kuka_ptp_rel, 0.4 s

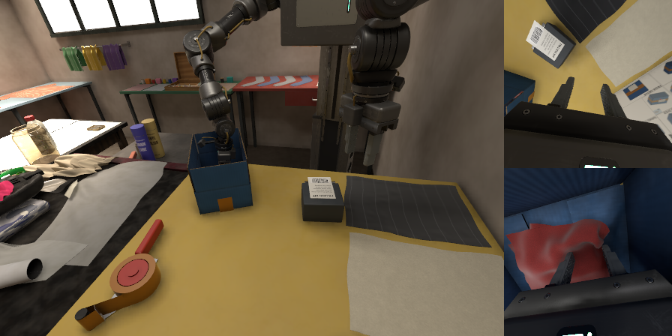R joints 67 19 -120 73 -49 -18 12, 503 -230 831, 9 -9 -99, -72 -70 0, 52. L joints 97 31 -116 91 -68 6 -65, 559 270 1092, 0 1 -100, 57 82 1, 50. Torso joints 948. Base. Camera 1050 364 1366, -65 -53 -54, -59 80 -8

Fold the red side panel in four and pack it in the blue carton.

R: PTP_REL {A1 -0.29, A2 -0.25, A3 -0.03, A4 -0.63, A5 0.24, A6 0.13, A7 -0.27}
